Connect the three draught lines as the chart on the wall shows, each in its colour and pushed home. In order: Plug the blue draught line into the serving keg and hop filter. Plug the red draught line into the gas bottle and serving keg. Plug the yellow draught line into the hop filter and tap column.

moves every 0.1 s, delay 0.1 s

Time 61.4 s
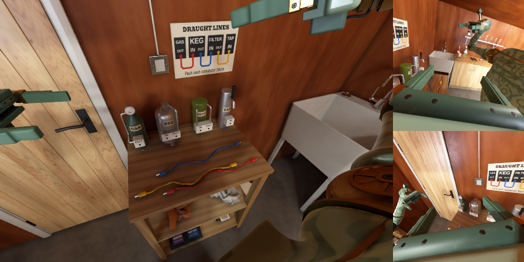C541 R522507330423530556559498581110e610544315 L436540309597508525525499403110e394580239 E468541

hold
B501497498
B502488492
R502500501 B504477485
R505501503 B506467478
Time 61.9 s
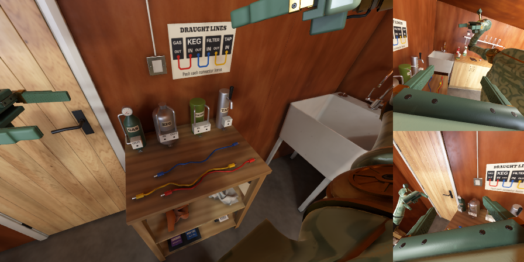C541 R522506330423530557559498581110e610544315 L436540309597507525525499403110e394580238 E468541

B508458472
L502499501 B509452468
B509448466
B509448466
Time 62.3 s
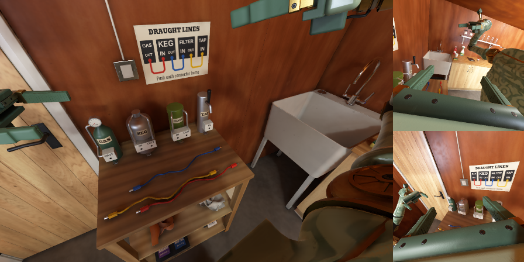C541 R522507330423530557559498581110e610544315 L436540309597508525525499403110e394579238 E468541

B509450467
B509455470
B507462475
B505472482
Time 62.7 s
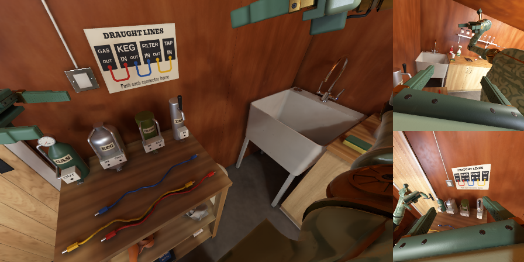C541 R522507330423530556559498581110e607544314 L436540309597508525525499403110e392579236 E468541

B503483489
hold
L497500497
hold
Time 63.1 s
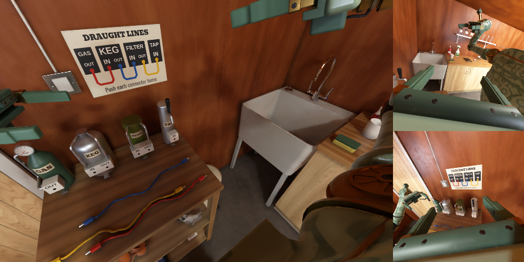C541 R522507330423530556559498581110e610544315 L436540309597508525525499403110e394579238 E468541

hold
hold
hold
hold
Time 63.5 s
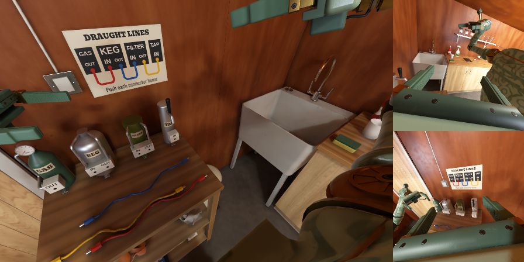C541 R522507330423530556559498581110e610544315 L436540309597508525525499403110e394580238 E468541

hold
R500502500 L500502500
R500508501e501507500 L501508500e492503496
R500514500e502513499 L500515500e488509494
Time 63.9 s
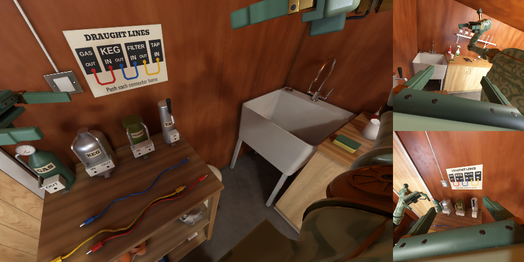C541 R522507331423530557559498581110e610544315 L436540309597508525525499403110e394580238 E468541

R499520500e500519501 L499520500e489515495
R499524501e496525505 L499523500e491518495
R500526501e495528507 L500525500e492520496
R501524500e496525505 L500524500499500500500e493521497
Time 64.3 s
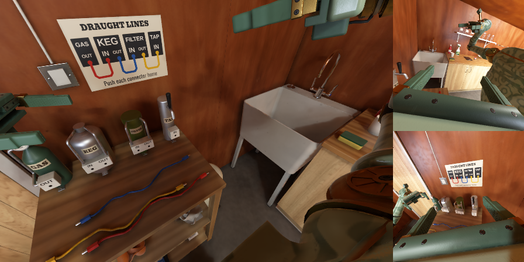C541 R522508329423530557559498581110e610544314 L437542308597508525525499403110e391577234 E468541

R500522499e498521504 L500522500e494521499
R500521499e498520503 L500521500e494521499
R500520500e498520503 L500520500e494521500
R500522500e497522505 L500522500e494522499
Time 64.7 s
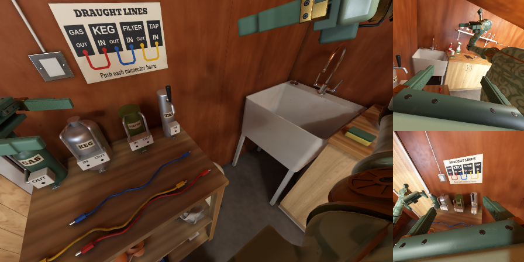C541 R524509327423530557559498581110e611545314 L439542306597508525525498403110e389576231 E468541

R500521500e497521505 L500521500e494522499
R500520500e498520504 L500520499e494522500
R500521500e498520504 L500520499e494522500
R500521499e498520504 L500520499e494522500
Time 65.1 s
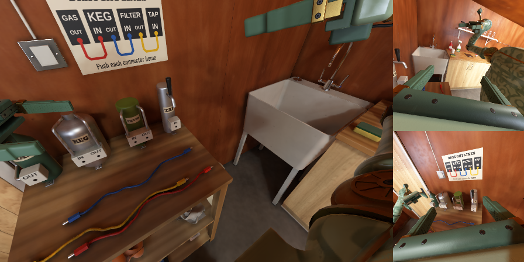C541 R526508324423530557559498581110e611545313 L441542303597508525525499403110e389576228 E468541

R500521499e497521505 L500521499e494522499
R501520499e497520505 L501520499e493520499
R501517499e499517503 L501517499e493519501
R501512498e502511500 L501512499e493517503
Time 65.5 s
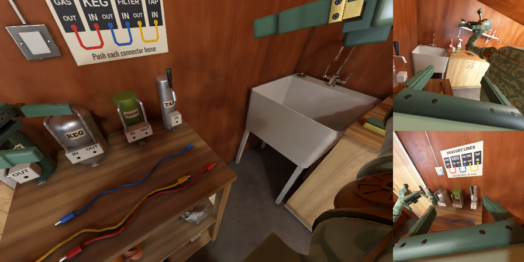C541 R528508321423530557559498581110e612545312 L443541299597508525525499403110e388576225 E468541

R501506498e501506500 L500506499e494509501
R501501498 L501501498e497502499
L501499498501500500500e499499498
hold
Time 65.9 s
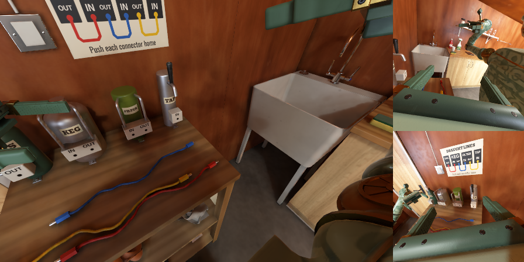C541 R529506318423530557559498581110e614544310 L444539297597508525525499403110e387576224 E468541

hold
hold
E509499
E533497
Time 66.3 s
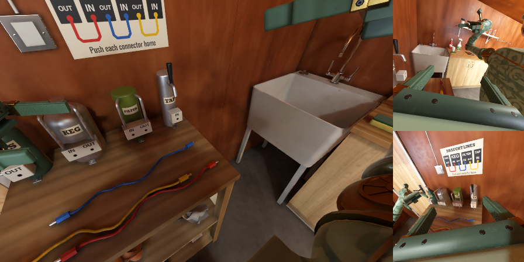C541 R529506318423530557559498581110e614544310 L444539297597508525525499403110e386576223 E468541

E565494
E593491
E604490
E594491
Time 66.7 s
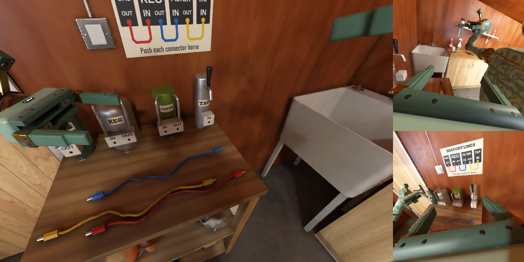C540 R553507307442530576579498562110e631544276 L465540310600508497497499400110e389576255 E484539

E564494
hold
hold
hold
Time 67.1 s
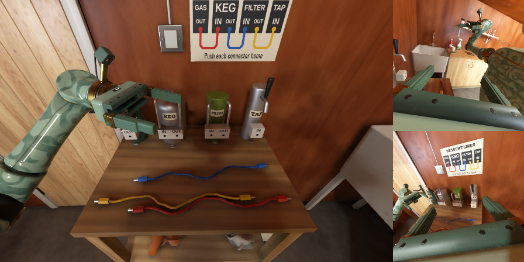C538 R572507290464530589592498538110e639545238 L488540317595508471470499404110e400577284 E500538

hold
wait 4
Re499502509
Re498503516
R500500500e498504516
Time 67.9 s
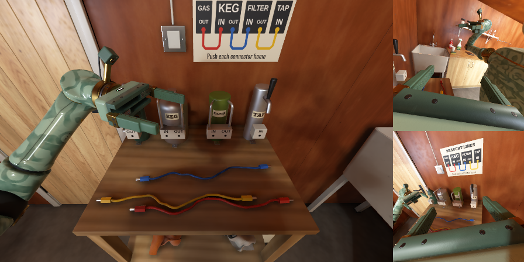C538 R572507289465530589593498537110e639545239 L489540317595508470470499405110e401577285 E500538

Re497502515
R500500499500500500460e496502517 L500499499500500500460
R499503501499499499460e496503515 L499502499500500502460
R498508504498498496460e498504509 L497505500500499504460
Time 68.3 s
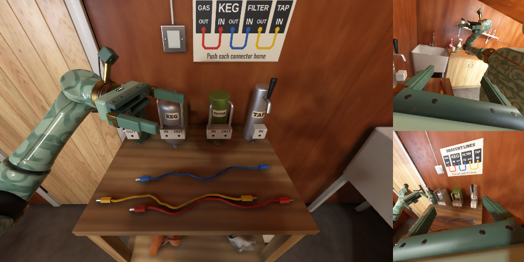C538 R572507289465530589593498538089e637547248 L489540317595508470470499405095e400576285 E500538

R497517508496496492466 L494511500501498509460
R496525512494494489500 L492516500502498514500
R495530515492493487500 L490518499503498516500
R495532516492492486500 L490520499503497517500
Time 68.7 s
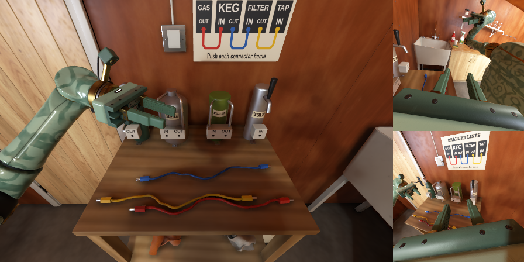C538 R571514293463538585590491543040e636549249 L487545317594520472472497404040e397573284 E500538

R495532516492492485500 L489521499502497518500
R495533515492492485500 L488521500502497518500
R495533515492492486500e501496497 L488521500502497518500
R496532515492492486500e500494501 L488520500502497518500
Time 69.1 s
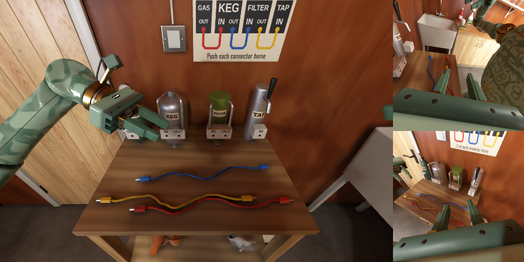C538 R568528300464556574580478556040e637550247 L482554317587545477478493403040e391566283 E500538

R496531515492492486500e499494507 L487520500503497518500
R496532515492492486500 L487520499503497518500
R496532516492492485500 L487520500502497519500
R496531516492492485500 L487519500502497518500
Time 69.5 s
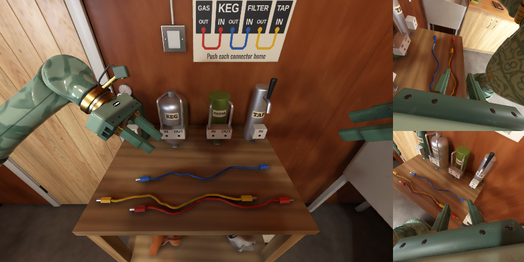C538 R566543307469572562567470568040e636548250 L476563317573567483485492402040e388559282 E500538

R497531516492492485500 L486519500503497518500
R497531515492492485500 L486519499503497518500
R497531515493492486500 L486518499502497518500
R497531515493492486500 L486518500502497518500
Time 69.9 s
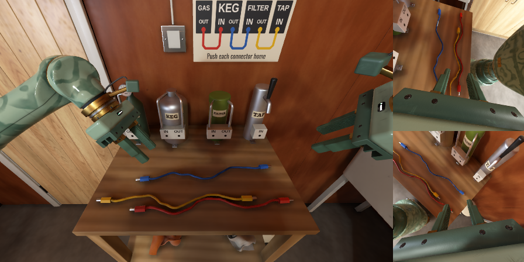C538 R565557314479584549550466580040e632549261 L470571317553584489492492401040e387553283 E500538

R497530515492493485500 L486518500502497518500
R497530516492493485500 L486518499502497518500
R497530516492492486500 L486518499502497518500
R498529516492492486500 L486518500503498518500
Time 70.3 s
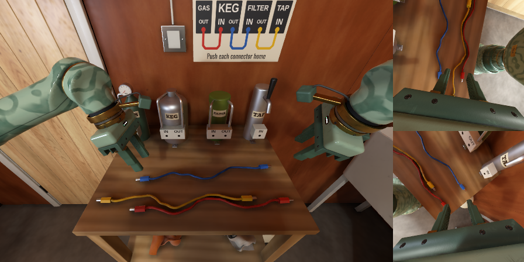C538 R563571321493593537532467589040e626549271 L464579317529595493499493400040e388548285 E500538

R498529516493492486500e484493521 L487517501502497518500
R498529516493492485500e483488521 L487518502502497518500
R499528517493492485500e482488521 L488519504502497518500
R499528518493492486500e479489522 L489520506503497518500
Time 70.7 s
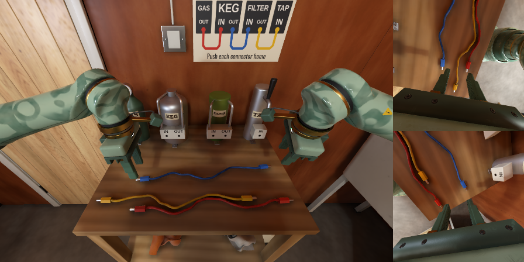C538 R562584328510596526514473595040e619547280 L458588318503600497505497400040e392544288 E500538

R500528519492492486500e477488522 L490521510503497518500
R501527520492492486500e474488522 L491522513502497518500
R502527521493492487500e473491521 L493524516502497517500
R503527522494492488500e472495520 L495526519503498516500
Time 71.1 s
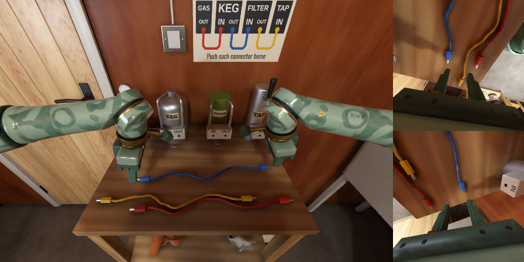C538 R563597336529594517497484599040e609542289 L454597322476597499510502400040e400541293 E500538

R502523520495494490500 L496523519502498512500
R501517516497496494500 L498517515501499508500
R500510509499498497500 L499511508501500504500
R500503503e496498502
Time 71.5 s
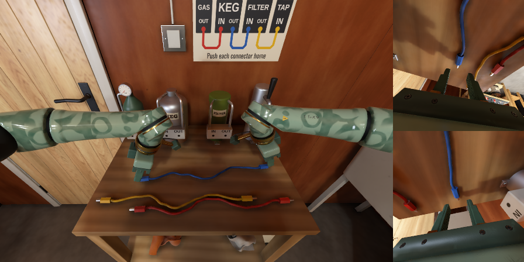C538 R564607344541590512486493599040e599541296 L452606330458591500512506401040e410542298 E500538

R500500500 L500500500
hold
hold
hold
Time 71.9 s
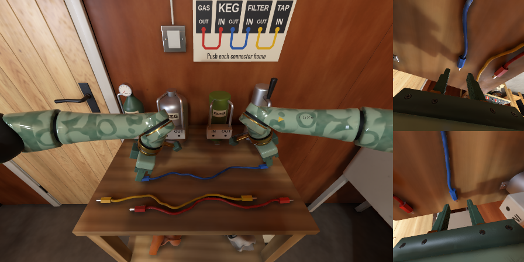C538 R564608345542590512485493599040e598541297 L452608331457590501512507401040e411543299 E500538

hold
R500498499
L501499499
hold
hold
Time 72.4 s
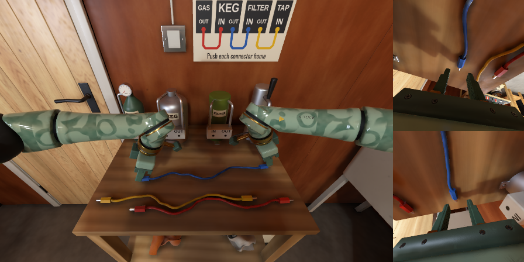C538 R564607345542590513486493599040e598541297 L452608331457590501512507401040e411543299 E500538

R500501499 L500501499
R500506498500501500500 L502505500
R499512496500502500500 L503511500500499500500
R499517496500502500500 L504516500
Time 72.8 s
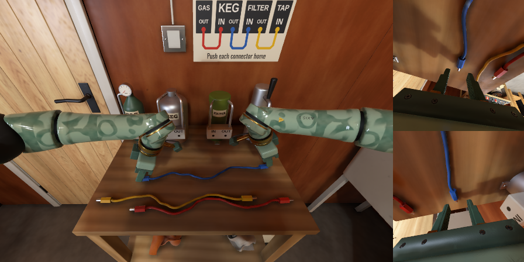C538 R564609345542590512486493599040e598541297 L452609331457590501512507401040e411544299 E500538

R499519496500502500500 L503519500e506507502
R499515498 L502516499
R499510499 L501509500
R499504499 L500504500
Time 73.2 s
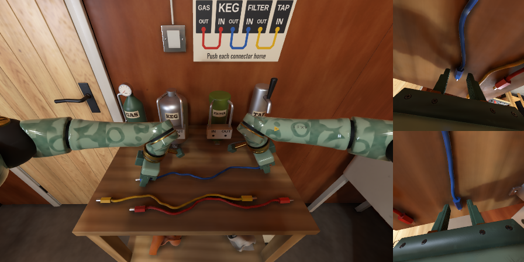C538 R563616344542590511489493599040e597546297 L454616331457590500513507401040e414547300 E500538

hold
R500501500
R500501500500500500460 L500502500501500500460
hold
